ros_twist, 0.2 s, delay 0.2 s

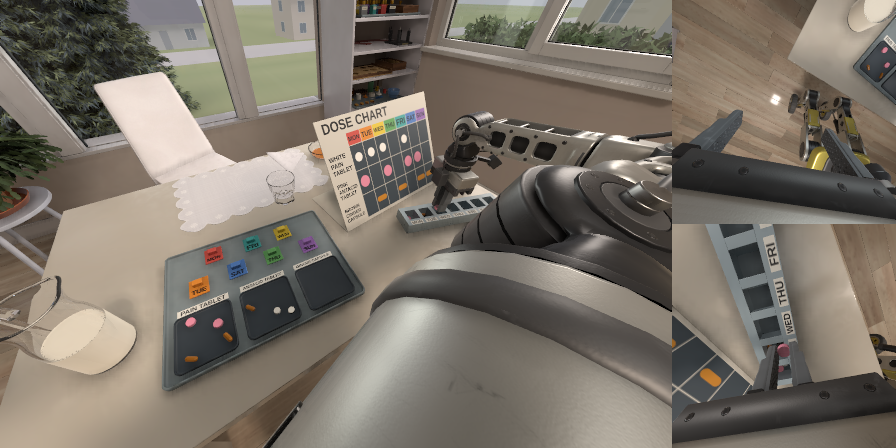R 195 -602 826, 0 1 -100, -82 57 0, 16. L 221 337 1107, 0 0 -100, 0 -100 0, 110. Base. Head -48 46. Camera 94 -60 1233, 47 -52 -72, -74 -67 0

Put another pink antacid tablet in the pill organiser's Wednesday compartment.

right_twist: {linear: {x: 0.003, y: -0.020, z: -0.057}, angular: {x: 0.00, y: 0.00, z: 0.00}}
right_gripper: {position: 0.014}
left_twist: {linear: {x: 0.000, y: 0.000, z: 0.000}, angular: {x: 0.00, y: 0.00, z: 0.00}}
left_gripper: {position: 0.110}
cmd_vel: {linear: {x: 0.000, y: 0.000}, angular: {z: 0.00}}
head: {pan: 0.00, tilt: 0.00}
